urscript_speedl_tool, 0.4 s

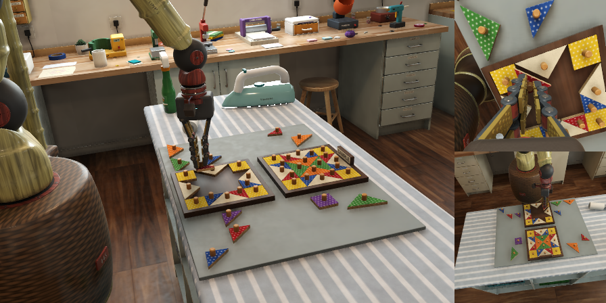R -108 524 1105, 0 100 -1, 100 0 -4, 8. Base. Camera 597, -3 42 91, 100 7 0

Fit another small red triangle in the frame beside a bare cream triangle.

speedl(in_tool([0.002, 0.000, 0.048, 0.00, 0.00, 0.00]), a=5)
rq_move(255)
set_base([0.000, 0.000, 0.000])
